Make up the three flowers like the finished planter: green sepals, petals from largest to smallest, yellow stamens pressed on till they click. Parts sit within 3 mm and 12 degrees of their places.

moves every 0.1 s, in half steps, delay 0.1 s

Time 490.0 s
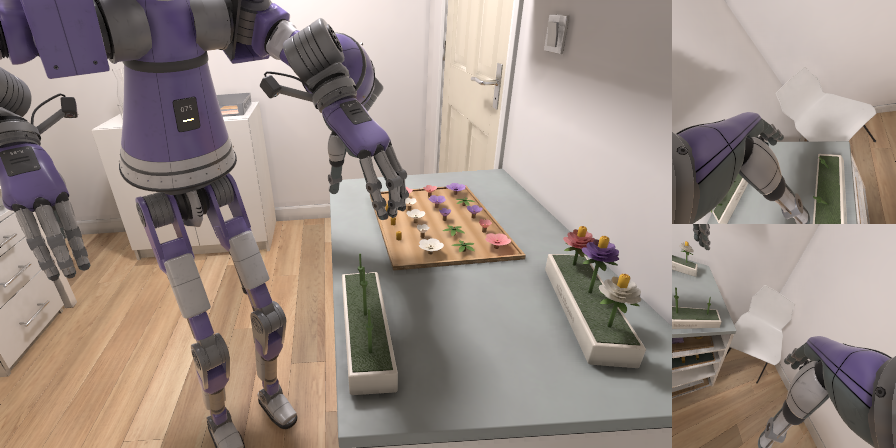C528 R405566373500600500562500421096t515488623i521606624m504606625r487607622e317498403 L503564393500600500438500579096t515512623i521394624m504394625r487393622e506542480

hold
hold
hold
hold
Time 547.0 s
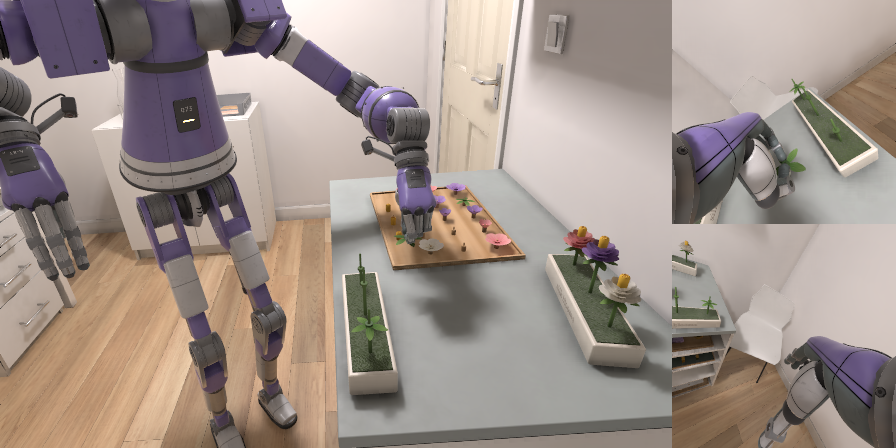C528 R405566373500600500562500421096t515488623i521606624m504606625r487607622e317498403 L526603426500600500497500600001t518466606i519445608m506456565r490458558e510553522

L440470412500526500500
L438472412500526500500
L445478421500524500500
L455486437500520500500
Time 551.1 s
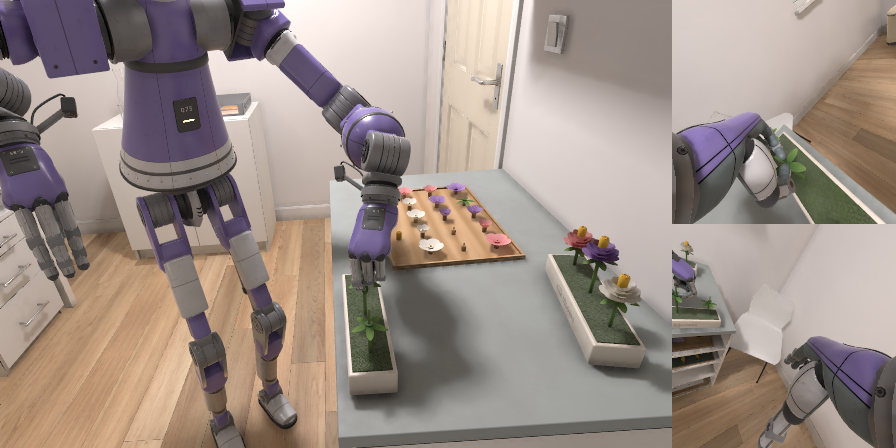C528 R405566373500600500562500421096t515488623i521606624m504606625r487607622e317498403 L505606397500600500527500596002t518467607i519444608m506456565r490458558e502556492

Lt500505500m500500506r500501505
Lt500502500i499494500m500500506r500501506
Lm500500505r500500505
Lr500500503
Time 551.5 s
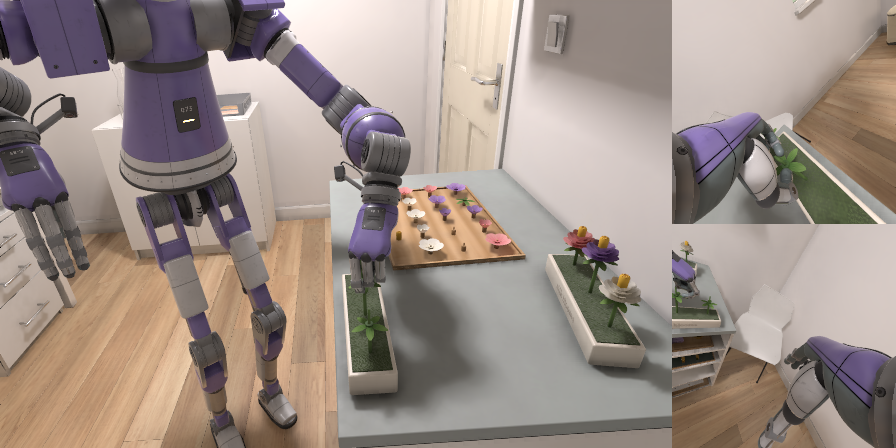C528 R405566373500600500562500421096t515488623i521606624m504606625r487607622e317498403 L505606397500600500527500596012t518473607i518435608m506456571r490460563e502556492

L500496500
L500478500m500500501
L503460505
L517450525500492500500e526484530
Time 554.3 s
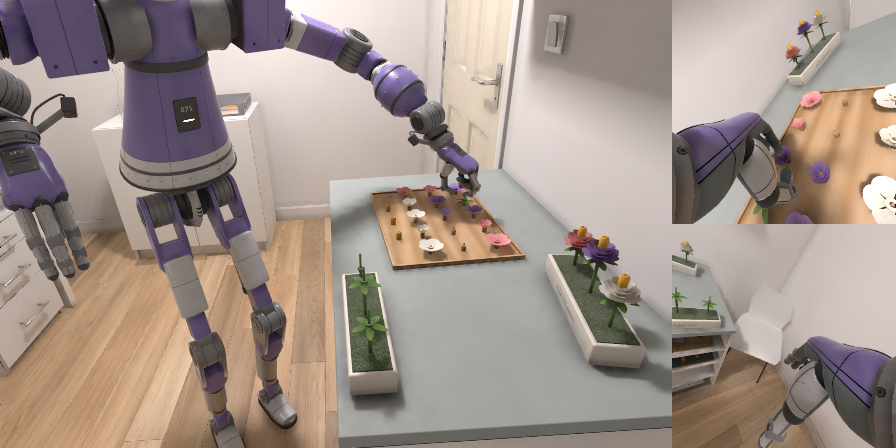C528 R405566373500600500562500421096t515488623i521606624m504606625r487607622e317498403 L573619508500600499417500556011t518472607i518435608m506456574r490460566e507530563

L536528558502482500500
L522522532500490498500
L510516514500494498500
L503508505
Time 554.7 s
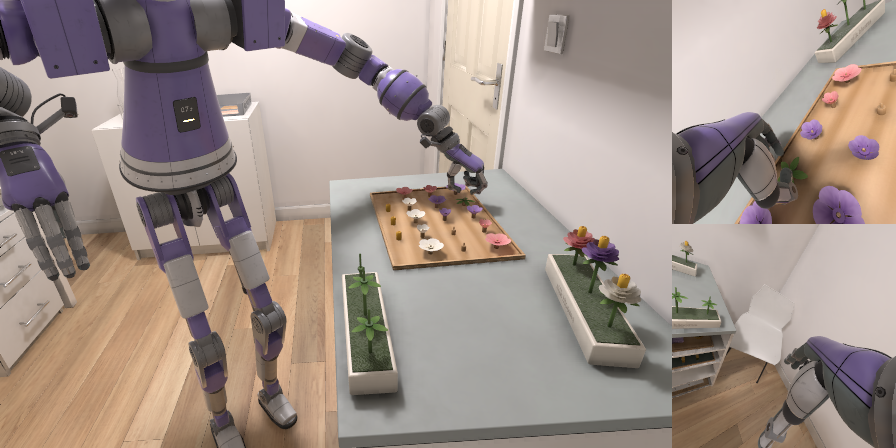C528 R405566373500600500562500421096t515488623i521606624m504606625r487607622e317498403 L581624520499600499411500545011t518472607i518435608m506456574r490460566e506534561

hold
hold
hold
hold
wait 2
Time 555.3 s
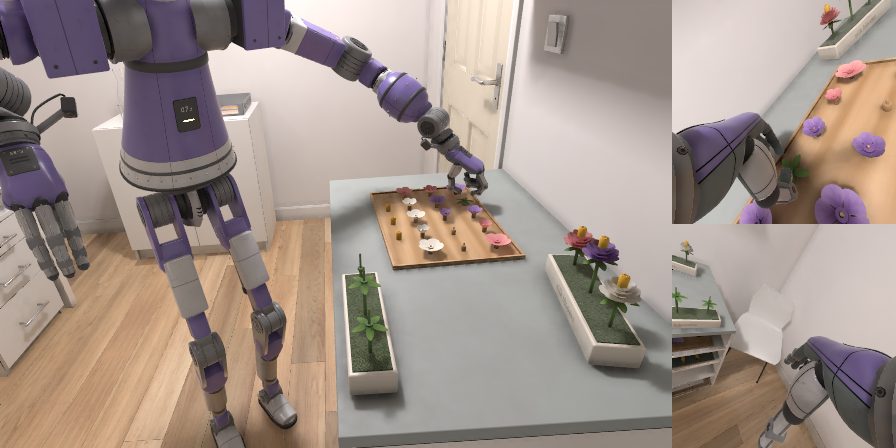C528 R405566373500600500562500421096t515488623i521606624m504606625r487607622e317498403 L582625521500600500410500544011t518472607i518435608m506456574r490460566e506535561

L502514502
L501528504
L502528502
L502518502
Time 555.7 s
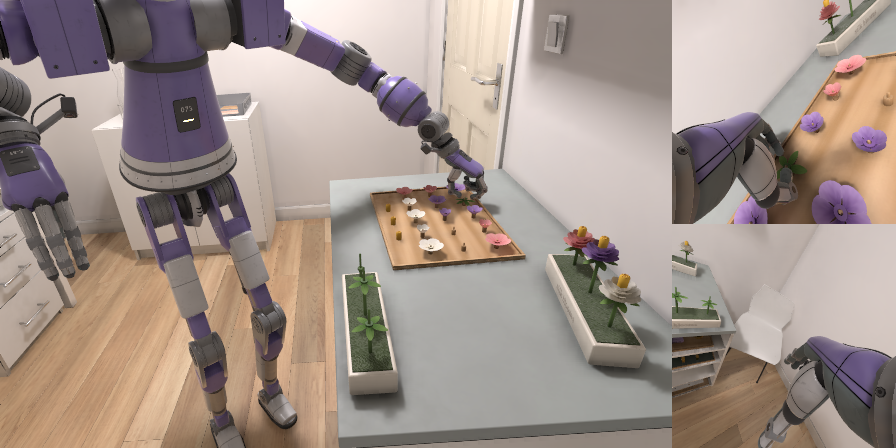C528 R405566373500600500562500421096t515488623i521606624m504606625r487607622e317498403 L582629521500600500410500544011t518472607i518435608m506456574r490460566e505538560

L500510500
hold
hold
Lt500497500i500503500
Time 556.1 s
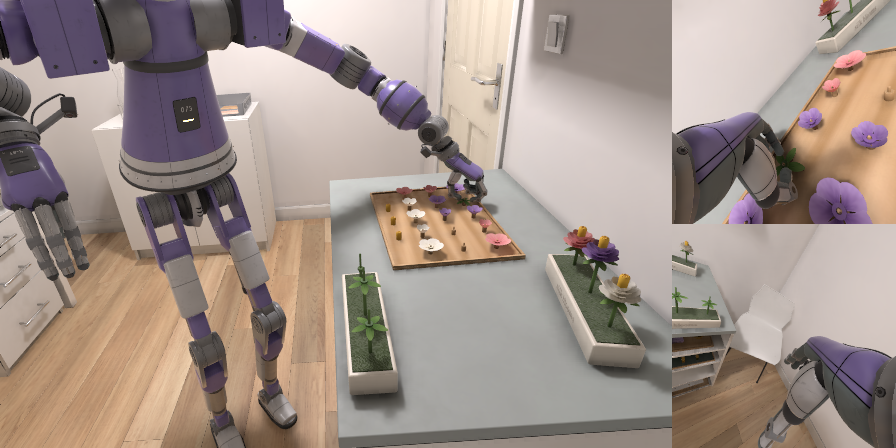C528 R405566373500600500562500421096t515488623i521606624m504606625r487607622e317498403 L582630522500600500410500544011t518472607i518435608m506456574r490460566e505540558

Lt500495500i501505500
Li501505500
Li500505500
Lt500498500i500505500
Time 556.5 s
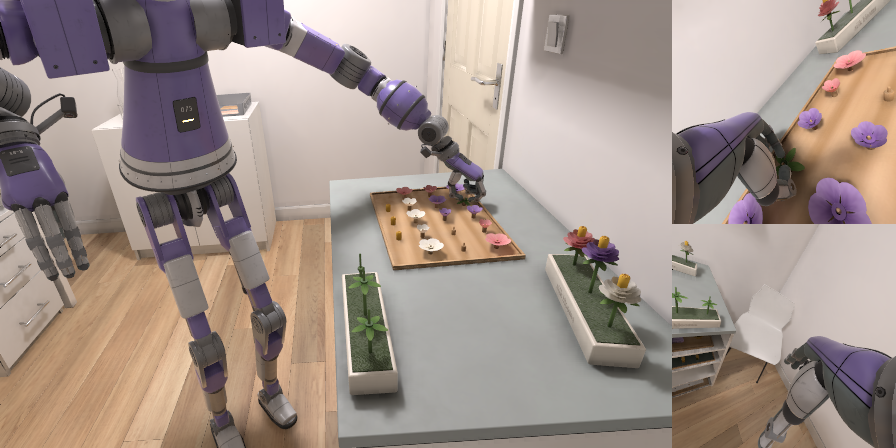C528 R405566373500600500562500421096t515488623i521606624m504606625r487607622e317498403 L582630521500600500410500544005t518468606i519439608m506456574r490460566e505540558

Lt500504500i500505500
Lt500502500i500501500
Lt500498499i500501499m500500499r500500499
L500500500t500495498i500503498m500500497r500500497
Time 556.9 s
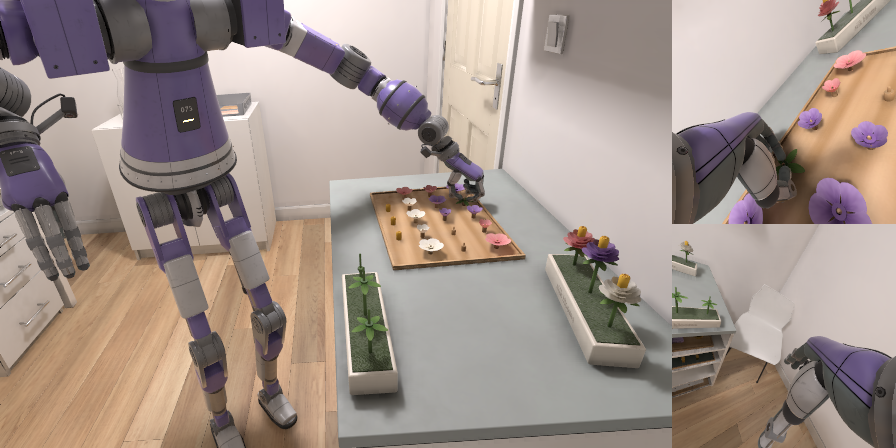C528 R405566373500600500562500421096t515488623i521606624m504606625r487607622e317498403 L582630521500600500410500544004t517469606i519444608m507456574r490460566e505540558

L500490502i501503498
L500476498i501504498m500500497r500500497
L490462484t501497500m500500497r500500497
L476454468m500500497r500500497
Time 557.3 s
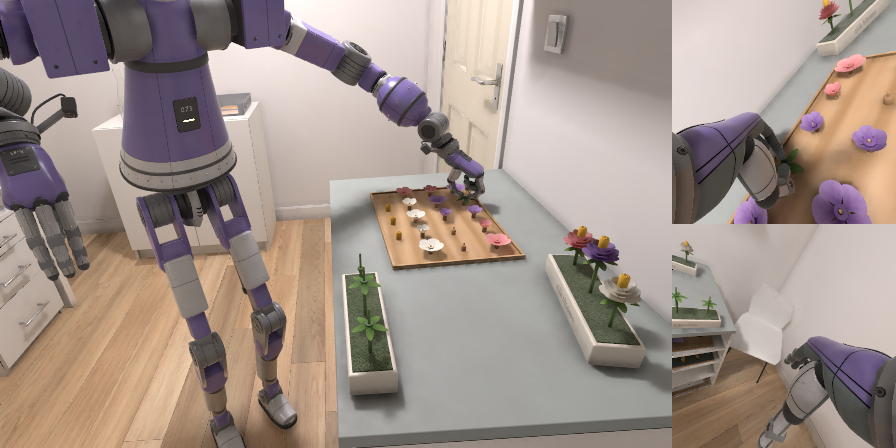C528 R405566373500600500562500421096t515488623i521606624m504606625r487607622e317498403 L582628522500600500410500544001t518466606i519444607m507456571r490459563e505538560

L458458445500502502500t500497499i500504499m500500497r500500497
L442466425500504502500t500496498m500500497r500500497
L436476416500504500500
L434480413500504500500i501504498m500499498r500499498
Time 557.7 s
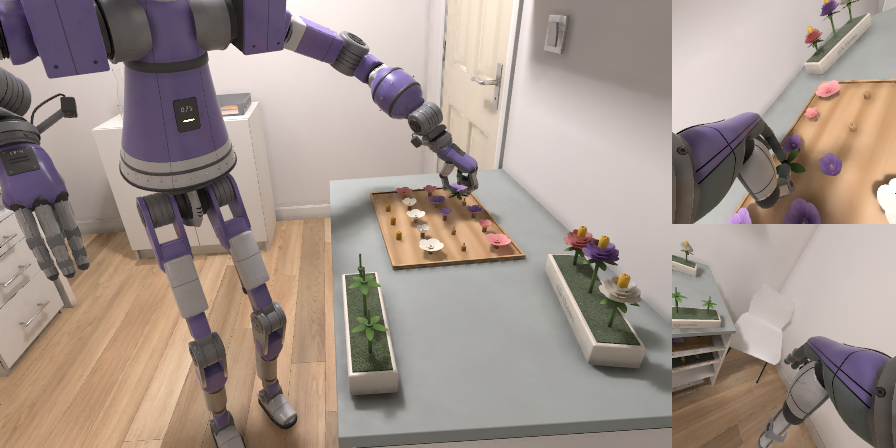C528 R405566373500600500562500421096t515488623i521606624m504606625r487607622e317498403 L572619508500600500411500545001t518466606i519444608m507456567r490459559e505533564

L436480414
L436482414500504500500
L434482411
L436484414500504500500
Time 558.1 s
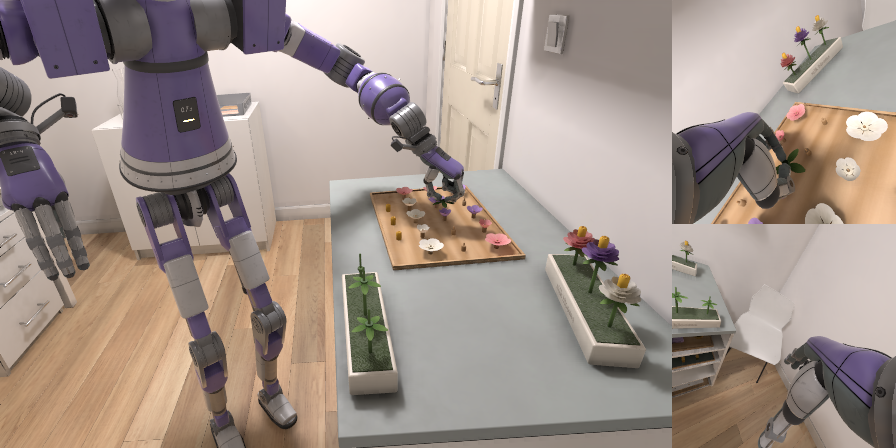C528 R405566373500600500562500421096t515488623i521606624m504606625r487607622e317498403 L558615490500600500412500547001t518466606i519444608m507455565r490458557e501540564

L436484414498504502500
L434482413498504502500
L432482413500504500500
L434482413500504500500
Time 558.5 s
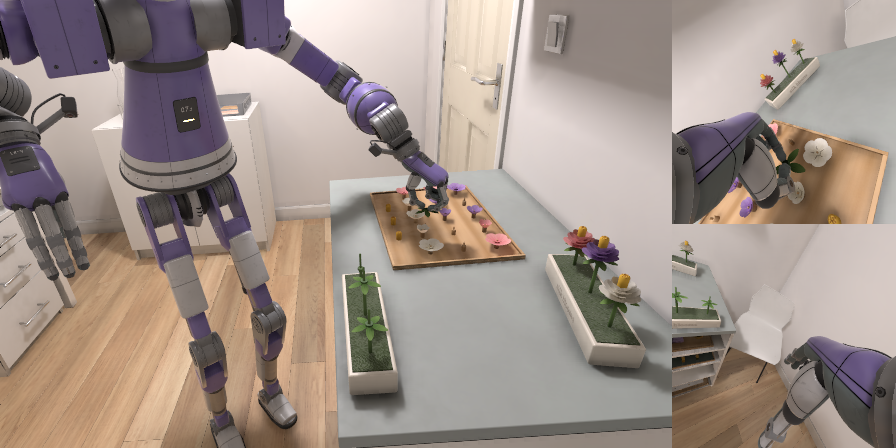C528 R405566373500600500562500421096t515488623i521606624m504606625r487607622e317498403 L544611472500600500413500549001t518466606i519444608m507455565r490458557e499550557

L436484416500504502500e495544439
L434484413500504502500e494542432
L434482413500504500500e491542426
L434482413500504500500
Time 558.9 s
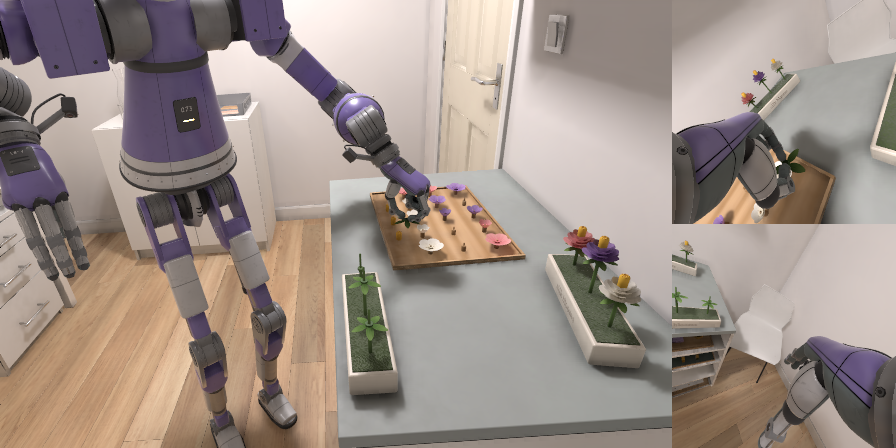C528 R405566373500600500562500421096t515488623i521606624m504606625r487607622e317498403 L531608456500600500414500552001t518466606i519444608m507455565r490458557e497560543

L434484413500504500500
L434484413500504500500
L434484413500504500500
L438484416500504500500
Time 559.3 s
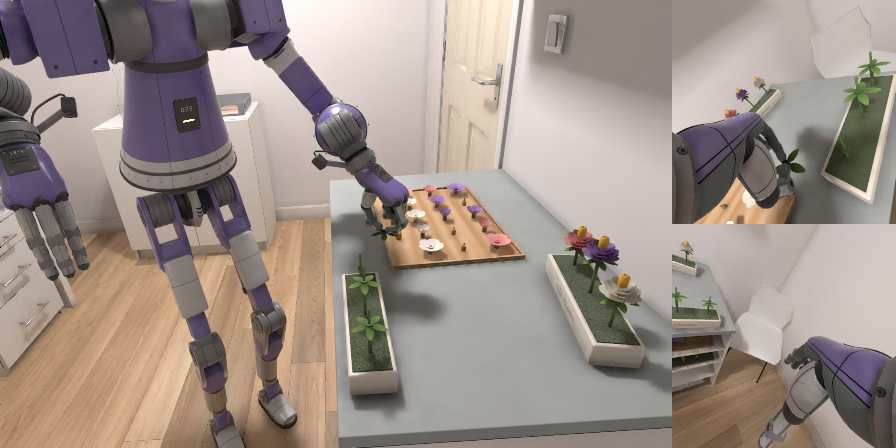C528 R405566373500600500562500421096t515488623i521606624m504606625r487607622e317498403 L516604435500600500416500554001t518466606i519444608m507455565r490458557e493568526

L446492429
L459500447500502500500e486506447
L474508468
L488510484
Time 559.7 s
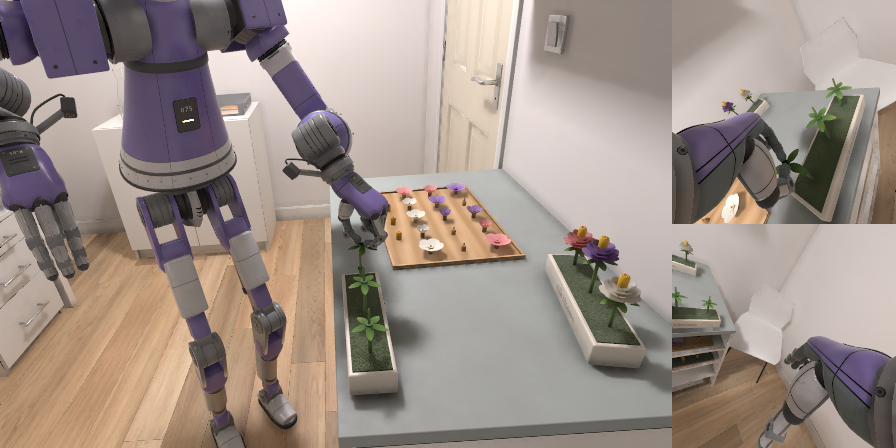C528 R405566373500600500562500421096t515488623i521606624m504606625r487607622e317499403 L506602422500600500417500556001t518466606i519444608m507455565r490458557e489571510

L497506495
hold
L500500500
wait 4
L500502500
L502506502
